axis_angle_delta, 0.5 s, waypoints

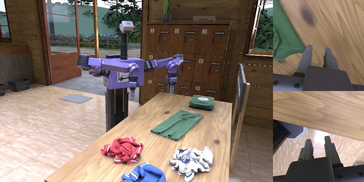R 405 -94 961, 0 0 -100, 88 -48 0, 28. L 412 254 962, 0 0 -100, -99 16 0, 28. Base. Camera 1593 -722 1414, -84 46 -29, 48 88 2

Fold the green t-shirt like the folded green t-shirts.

right position: 0.0 0.0 0.0; rotation: 0.59 -0.32 0.74 0.2
left position: 0.0 0.0 0.0
base: 0.0 0.0 13.0
